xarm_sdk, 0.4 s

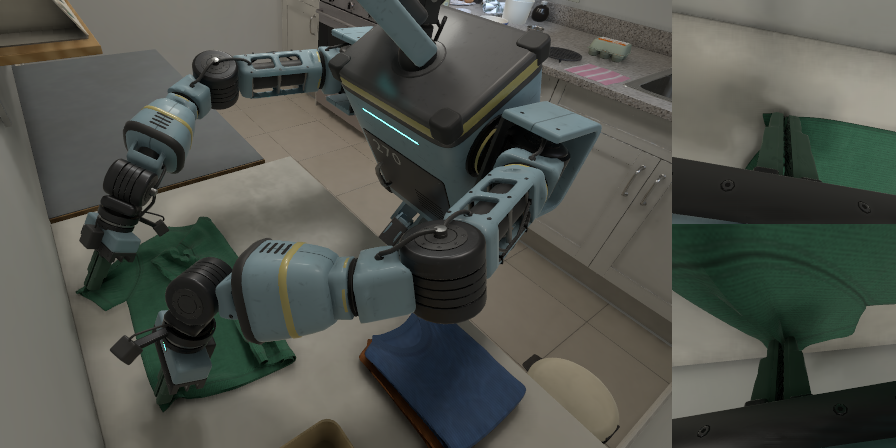R 756 -127 18, 57 16 -81, -26 97 1, 3. L 711 160 17, 42 -2 -91, -6 -100 0, 4. Base. Camera 697 536 626, -47 -61 -65, -82 57 6
right.set_servo_cartesian([756.2, -127.2, 17.7, 179.6, 36.2, -165.2])
right.set_gripper_position(24)
left.set_servo_cartesian([710.9, 160.3, 17.4, -179.8, -25.1, -3.7])
left.set_gripper_position(30)
base.move(0.0, 0.0, 0.0)

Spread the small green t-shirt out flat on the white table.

right.set_servo_cartesian([736.6, -126.8, 39.8, 179.6, 36.0, -165.9])
right.set_gripper_position(29)
left.set_servo_cartesian([696.0, 161.1, 34.6, -180.1, -25.8, -3.6])
left.set_gripper_position(25)
base.move(-0.2, 0.0, 0.0)
